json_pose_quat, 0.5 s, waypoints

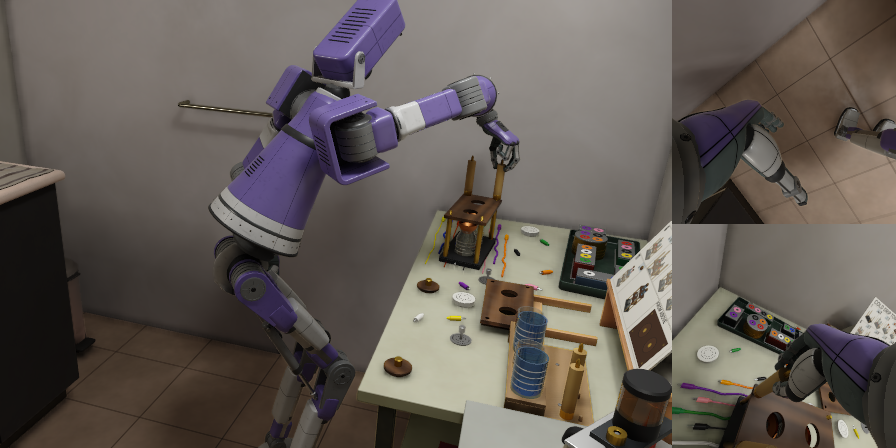R 634 -36 1017, 0 0 -100, 55 -84 0, 17, tips 14 29 124, 24 59 125, 6 62 125, -10 43 55. L 17 365 485, -53 -61 -59, -30 -52 80, 96, tips 15 12 123, 21 -106 124, 4 -106 125, -13 -107 122. Base. Camera -553 -1482 1512, 38 85 -37, 92 -39 5
{"right": {"position": [0.634, -0.036, 1.017], "rotation": [0.001, -0.958, -0.287, -0.002], "gripper": 0.017, "thumb": [0.014, 0.029, 0.124], "index": [0.024, 0.059, 0.125], "middle": [0.006, 0.062, 0.125], "ring": [-0.010, 0.043, 0.055]}, "left": {"position": [0.017, 0.365, 0.485], "rotation": [0.412, 0.852, -0.266, -0.182], "gripper": 0.096, "thumb": [0.015, 0.012, 0.123], "index": [0.021, -0.106, 0.124], "middle": [0.004, -0.106, 0.125], "ring": [-0.013, -0.107, 0.122]}, "base": [0.000, 0.000, 0.000]}

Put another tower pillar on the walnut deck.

{"right": {"position": [0.634, -0.036, 1.016], "rotation": [0.000, -0.834, -0.551, -0.002], "gripper": 0.023, "thumb": [0.014, 0.025, 0.124], "index": [0.024, 0.063, 0.125], "middle": [0.006, 0.064, 0.125], "ring": [-0.010, 0.043, 0.056]}}
